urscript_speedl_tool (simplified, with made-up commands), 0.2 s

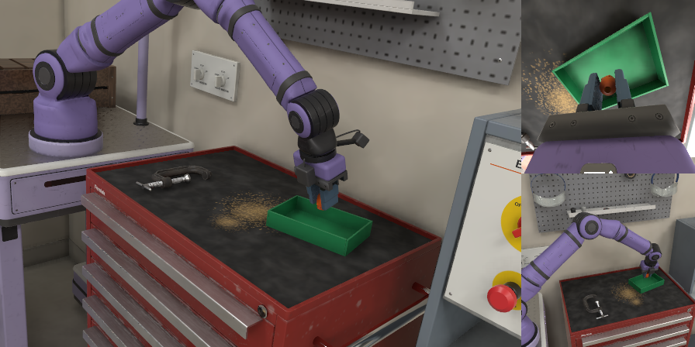R 169 384 954, 27 94 21, 63 0 -78, 23. Camera 1418, 4 34 94, 99 -11 0

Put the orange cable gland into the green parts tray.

speedl(in_tool([-0.035, 0.004, 0.091, 0.00, 0.00, 0.00]), a=5)
rq_move(253)
